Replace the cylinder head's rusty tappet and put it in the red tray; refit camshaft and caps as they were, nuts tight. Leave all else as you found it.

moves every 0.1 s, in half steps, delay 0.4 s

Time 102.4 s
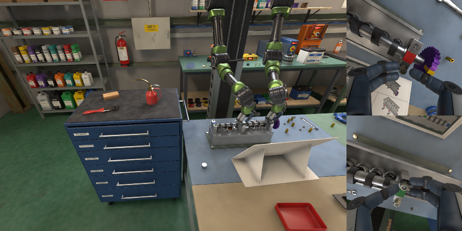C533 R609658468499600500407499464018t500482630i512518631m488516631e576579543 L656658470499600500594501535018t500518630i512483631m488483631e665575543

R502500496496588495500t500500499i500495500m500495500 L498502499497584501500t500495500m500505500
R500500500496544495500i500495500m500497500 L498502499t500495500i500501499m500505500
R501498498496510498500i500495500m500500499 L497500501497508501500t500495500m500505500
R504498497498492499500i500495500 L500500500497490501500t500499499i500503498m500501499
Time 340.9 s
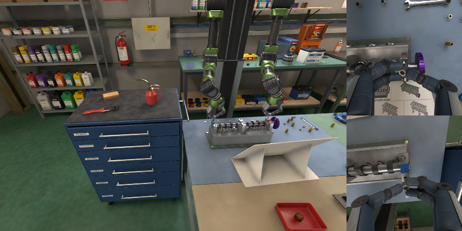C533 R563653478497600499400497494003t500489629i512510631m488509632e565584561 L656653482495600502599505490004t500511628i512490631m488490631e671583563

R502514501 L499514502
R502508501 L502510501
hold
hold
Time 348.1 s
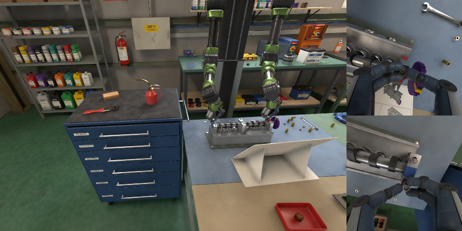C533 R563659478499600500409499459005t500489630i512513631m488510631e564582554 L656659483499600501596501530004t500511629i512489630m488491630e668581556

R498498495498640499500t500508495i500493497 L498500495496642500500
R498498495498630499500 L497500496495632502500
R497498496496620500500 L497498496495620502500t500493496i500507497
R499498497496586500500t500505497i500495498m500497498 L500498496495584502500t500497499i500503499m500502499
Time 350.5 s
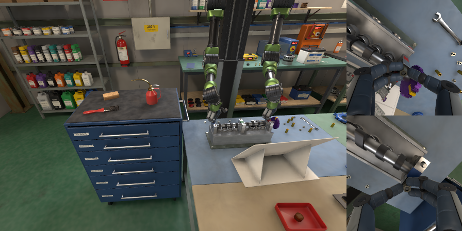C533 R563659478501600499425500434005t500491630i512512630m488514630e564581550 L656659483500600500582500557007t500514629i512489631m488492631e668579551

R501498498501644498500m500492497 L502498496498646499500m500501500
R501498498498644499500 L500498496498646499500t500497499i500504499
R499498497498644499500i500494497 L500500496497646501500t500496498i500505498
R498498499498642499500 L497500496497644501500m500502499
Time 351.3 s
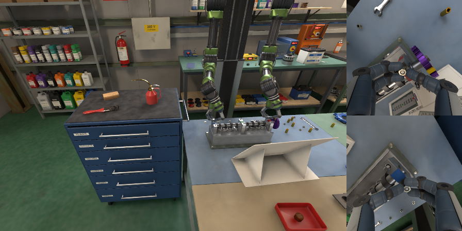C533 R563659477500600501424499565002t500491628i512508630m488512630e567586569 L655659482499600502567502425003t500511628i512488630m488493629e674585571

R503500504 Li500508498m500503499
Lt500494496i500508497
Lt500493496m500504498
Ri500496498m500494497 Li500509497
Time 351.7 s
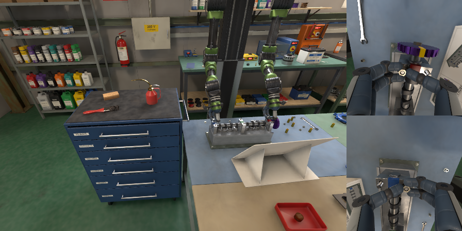C533 R562659477500600500481500598002t500491628i512508629m488511630e569586577 L655659482500600501505501400003t500511628i512489630m488494629e677586580

R504500502500498500500t500504498i500498499m500497499 L501500498500498500500t500497498i500505498m500502499
R505498498500494500500t500499500i500501500m500500501 L502500496500494500500t500501500i500500501m500499500
R506498501500470500500t500498500i500502500m500502500 L504498497500470500500t500502500i500498500m500498500
R505496503499436502500t500497500i500503500m500503500 L504498500500436500500t500503500i500497500m500497500
R506496506499406502500t500496500i500504500m500504500 L504498502500404500500t500504500i500496500m500496500
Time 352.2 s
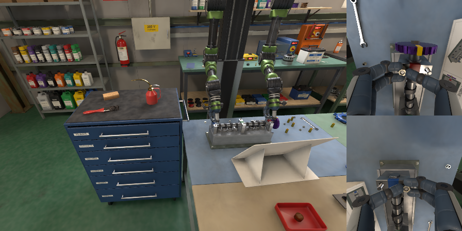C533 R562659477500600500486500599002t500491628i512508630m488511630e569586578 L655659482500600501500501400002t500510628i512488630m488495629e678586581

R506494506499382502500i500505500m500504500 L504496505500380500500i500496500m500496500
R506496506500368500500i500504500m500504500 L504496505498364499500m500496500
R506496506500360500500m500500499 L504496505498356499500i500499500m500497500
R503496506500356500500i500501499m500499500 L503496504501354498500i500501500m500498500
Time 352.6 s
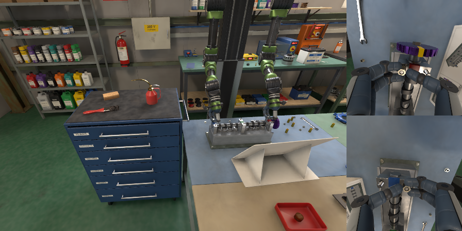C533 R562659476500600500471500596005t500489628i512509630m488513630e569586577 L655659481500600501515501401005t500512628i512487630m488493629e677586579

R502498505500356500500 L503498504501354498500
R500498504501356498500t500503501i500501500m500497501 L502498505503354499500t500497501i500504500m500498501
R500500504503356499500t500504501m500496501 L501502507503354499500i500505500m500499501
R499502506502364501500t500504501i500501501m500495500 L501502507503362499500t500496501i500505500
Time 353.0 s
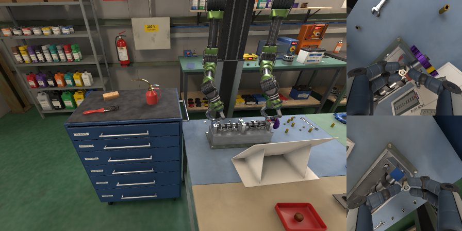C533 R563659477499600500414499551013t500485629i512515630m488517630e567586569 L656659482499600500579501438013t500515628i512483630m488488629e674585571

R499502506504408502500t500505500m500498500 L502502505503406499500t500496500i500505500
Rt500505500m500501500 L500500504t500501500i500501500
R501500503502492501500t500501500m500499500 L501500503504492502500t500497498i500502499m500503499
R502498501501512503500t500503498i500497499m500497499 L501500503502514501500t500494495i500504497m500505497
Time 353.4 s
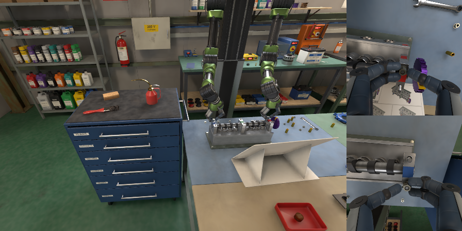C533 R563659478500600498405500468011t500487629i512516630m488514631e564583556 L656659482499600499598501521010t500514629i512486630m488487630e669581558

R503498499499554502500t500506495i500494497m500494497 L503498499501554503500t500491494i500506497m500507497
R504498497500596500500t500506495 L503498499499598502500i500506497
R504498497500628500500t500504497i500497499m500496499 L504496497499630502500t500494496m500504498
R503496495500640500500t500504497m500496499 L502496496498642499500t500495498i500505498m500502499
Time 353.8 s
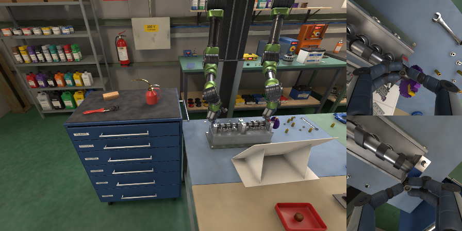C533 R563659479501600500425500434006t500491630i512517631m488513631e564581550 L656659483500600500582500558008t500513629i512489631m488487630e668579552

R503496495500642500500t500505497i500497499 L500496496498644499500t500495498i500506498
R501496494498642499500t500506496i500496498m500495498 L500498496497644501500t500494497i500507497m500503498
R498498495498642499500t500507495i500495497 L498498495497646501500
R497498496498640499500 L497498496497644501500t500493496i500508496m500505497
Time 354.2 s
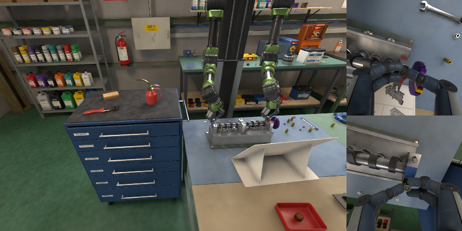C533 R563659478500600500404500473003t500492628i512514630m488511629e564583556 L656659483499600501599501515003t500510627i512489630m488491629e669582558

R497498496497632501500t500508495i500494497m500494497 L497498496496634500500
R496498498497620501500 L497498496496622500500t500494497i500509496
R498496499496594500500t500504498i500497499m500497499 L499498497495596502500t500497498i500505498m500503498
Rt500500499i500499500m500501500 L499498497497554501500t500500499i500501500m500501500
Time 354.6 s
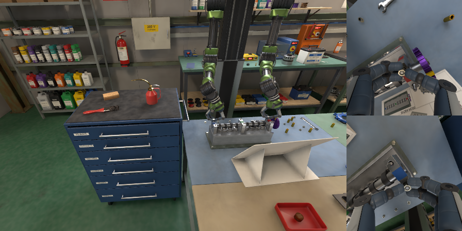C533 R564659477500600501417499555003t500492628i512514630m488510630e567586569 L656659482499600502576502434003t500509628i512489630m488490630e674585571

R501496503497502501500t500498500i500501500m500502500 L501498498497502501500t500502500i500499500m500499500
R500496504499450502500t500497500i500503500m500504500 L502498501500448500500t500503500i500498500m500498500
R502496505501414503500t500496500i500504499m500504500 L503498504502412501500t500504500i500497499m500497499
R502496505500386500500i500504499m500504500 L502498505502384501500t500504500i500496499m500497499
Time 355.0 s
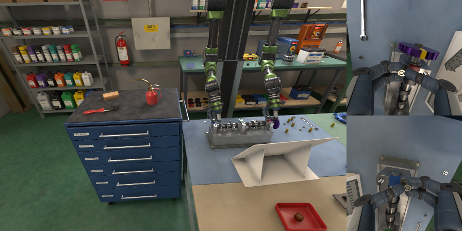C533 R563659476500600501475499597001t500493628i512514630m488509629e569586577 L655659481500600501511501401003t500509628i512488630m488490630e677586579

R503498506500370500500i500501500m500503500 L502496505500366500500m500497499
R502496505500360500500t500496500i500498500 L502496505499356497500i500497500
R501498507500356500500t500496501m500501501 L503496506501352498500t500502500i500500501m500499500
R501498507501356498500m500501501 L503498506501352498500t500502502m500499501
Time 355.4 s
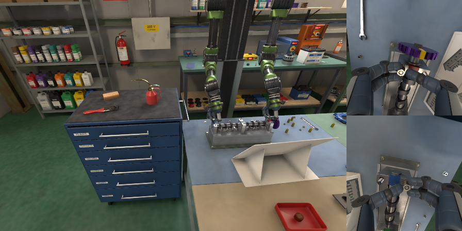C533 R563659477500600500467500594007t500490628i512516630m488512630e568586577 L655659481500600501519501402006t500511628i512487631m488488631e677586578

R502498508503356499500t500502501i500499501m500499501 L503498506503352499500t500500502i500502501m500501501
R502500508503356499500t500504500i500496501m500495500 L502502508504352497500t500497502i500505500m500504501
R502502508504358500500t500505500 L502502508505354498500t500496501i500505500
R501502507504396500500t500505500i500495500m500495500 L502502508505392498500t500495500i500505500m500505500
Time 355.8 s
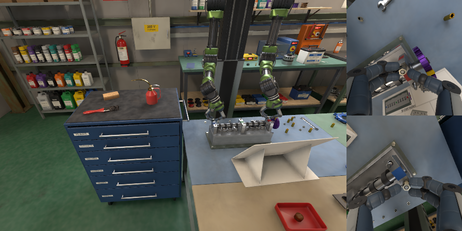C533 R563659477498600499407499536013t500485629i512517630m488515630e566585567 L656659482499600500588501452013t500514628i512483630m488485630e672585569

R500500504504446500500t500505500i500495500m500501500 L502500505504444497500t500501500i500505500m500505500
R501500503503486499500t500501500i500499500m500499500 L502500505503486499500i500501500m500505500
R503498504502506501500t500502498i500498498m500498499 L502498505503506499500t500501499m500505500
R504498502502544501500t500505496i500496497m500495498 L503498504502544501500t500497499i500502499m500501499
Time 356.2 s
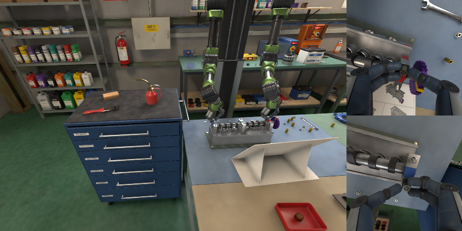C533 R563659478499600498407499462010t500487629i512515631m488513631e564582554 L656659482498600499597502526011t500514630i512486631m488487631e668581555

R506498501502588501500t500507494i500494496m500493496 L505498503500588500500t500495497i500504498m500502498
R504496500500624500500t500505497i500496498m500495498 L506498501499624502500
R505496498498638499500t500506497i500495498m500494498 L505498498497640501500t500496498
R504496497498642499500t500506496 L504498497498644499500m500502499
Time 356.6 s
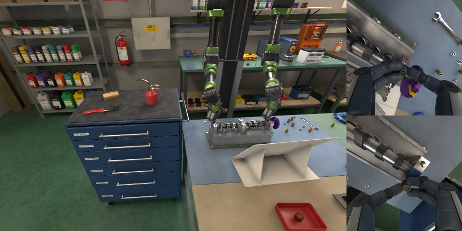C533 R563659478501600499424500434005t500490630i512512631m488512630e564581550 L656659483500600500583500556007t500514630i512489631m488492631e668579552

R502496496498644499500t500507495i500494497m500493497 L503498495498646499500
R500498496498644499500t500507495i500493496m500493496 L500498496497646501500t500496498
R500498496498644499500t500508495m500492496 L500500496497646501500i500505498m500503498
R498498499498636499500 L499500497495638502500t500496498i500506498
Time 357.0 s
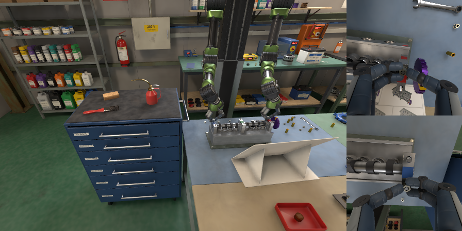C533 R563659478499600500401499490003t500491628i512511630m488511630e564584559 L656659482498600501600502498004t500512629i512489631m488492630e670582561

R497500501497626501500 L498502499495628502500t500495497m500504497
R499500502497604501500 L498502499495604502500i500507497
R499500502496566500500 L500500500496566503500t500494496m500505497
hold
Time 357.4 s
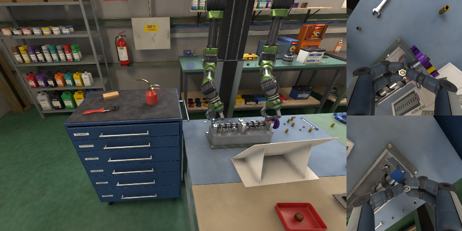C533 R563659477500600501427499568002t500491628i512511630m488510630e567586571 L655659482499600502563502422003t500511629i512489631m488492630e675585573

L501500498t500493496i500507497
Rt500507496i500494497m500494497 Li500508497m500506497
Rt500505497i500495498m500496498
R502498501499498502500t500503499i500497499m500497499
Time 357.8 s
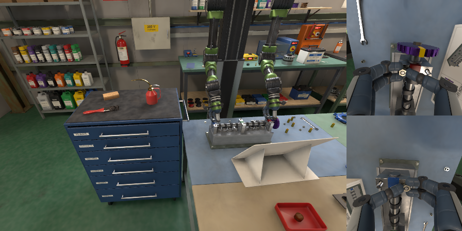C533 R563659477500600501479499598002t500491628i512511630m488510630e569586578 L655659482500600501507501400003t500511628i512489630m488492630e678586580

R503498499499494502500t500501500i500499500m500499500 L502500496500494500500t500498498i500504498m500501498
R504498500500480500500t500499500i500501500m500501500 L503498495500478500500t500504500i500498500m500495500
R504496502500448500500t500498500i500503500m500503500 L504498497500444500500t500507501i500495500m500492500
R504496505502416501500t500496499i500504499m500504499 L503496499499414502500i500495500m500492500
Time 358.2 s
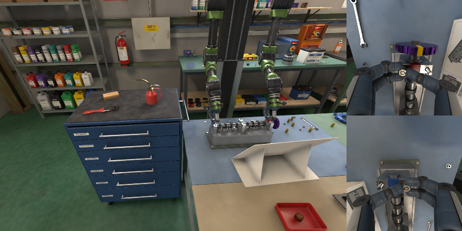C533 R562659477500600500486500599002t500491629i512511630m488510630e569586578 L655659482500600501499501400003t500510628i512489630m488492630e678586581

R503494506500388500500t500494500i500505500m500506500 L503496504500386500500i500495500m500493500
R503494506500372500500i500505500 L502496505500370500500m500497501
R502494505498362499500 L502496505501358498500i500499500m500500501
R502496505498358499500i500499500 L502496505501354498500i500501500m500501500
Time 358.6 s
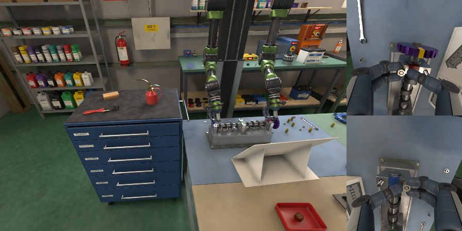C533 R563659477500600500469500595005t500489629i512513631m488511630e569586578 L655659481500600501518501402011t500515629i512486630m488487630e677586579

R500498504501356498500t500499500i500498500 L503496504502352496500
R500498504503356499500t500501500i500498500m500499500 L502498505502352496500t500499500m500502499
R500500504503356499500t500505500i500495500m500495500 L502500505503352499500t500495500i500505500m500505500
R499502506502358501500i500495500 L501502507503354499500
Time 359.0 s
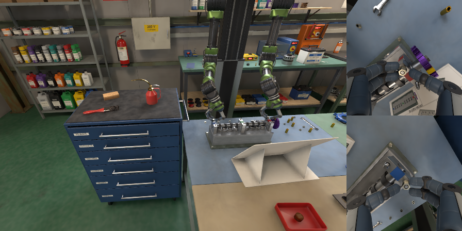C533 R563659478499600500412499548016t500484629i512518631m488516630e567586570 L656659482498600501581502441017t500517629i512483630m488483631e674585572

R499502506502392501500t500505500i500495500m500495500 L502502505503390499500t500495500i500505500m500505500
Rt500505500i500495500m500501500 Lt500501500i500505500m500505500
R501498503502484501500t500505500i500495500 L502500505503484499500t500501500i500500501m500505500
R503498504502504501500t500499500i500495500 L502498505502504501500i500499500m500505500
